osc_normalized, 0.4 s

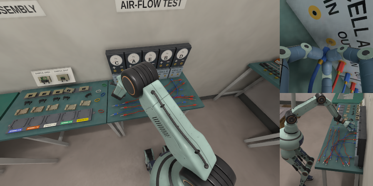R 647 237 47, 85 -16 -51, 17 -82 55, 9, tips 0 -15 132, 7 4 132, -12 8 133. Base. Head -10 54. Camera 45 197 693, 58 -10 -81, -17 -98 0

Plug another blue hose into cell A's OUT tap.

[0.022, 0.004, 0.006, -0.033, -0.164, 0.082, 1.00, 0.000, 0.013, -0.007, -0.016, -0.008, -0.010, 0.022, -0.017, -0.024, 0.000, 0.000, 0.000, 0.000, 0.000]
